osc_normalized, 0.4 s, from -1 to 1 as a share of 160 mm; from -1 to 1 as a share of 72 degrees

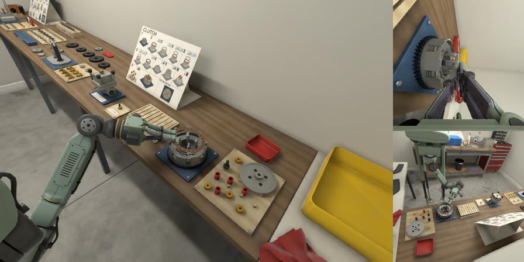R 644 148 97, 79 -58 -19, 15 -11 98, 2. Base. Camera 378 -246 547, 52 54 -66, 76 -64 8

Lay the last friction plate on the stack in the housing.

[0.003, 0.000, -0.095, 0.000, 0.000, 0.000, 1.00, 0.000, 0.000, 0.000]
